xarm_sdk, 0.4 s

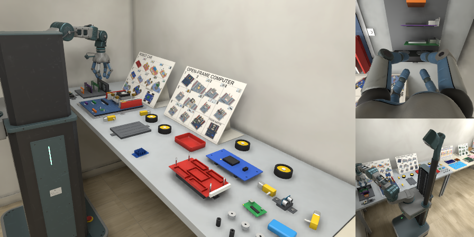R 449 -500 110, 0 0 -100, 71 -70 0, 46, tips 0 -33 157, 32 0 158, 0 33 157, -33 0 158. Base. Camera -1248 165 558, 73 -57 -39, -60 -80 5
arm.set_servo_cartesian([448.7, -500.1, 110.5, -179.9, 0.0, 45.4])
arm.set_gripper_position(246)
arm.move_thumb(0.0, -32.8, 157.1)
arm.move_index(32.5, 0.0, 157.6)
arm.move_middle(0.0, 32.7, 157.3)
arm.move_ring(-32.7, 0.0, 157.5)
base.move(0.0, 0.0, 0.0)

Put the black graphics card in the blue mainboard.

arm.set_servo_cartesian([448.3, -500.9, 72.5, -180.3, 0.0, 44.9])
arm.set_gripper_position(247)
arm.move_thumb(0.0, -32.2, 157.3)
arm.move_index(32.4, 0.0, 157.7)
arm.move_middle(0.0, 33.1, 157.4)
arm.move_ring(-32.8, 0.0, 157.1)
base.move(0.2, 0.0, 0.0)
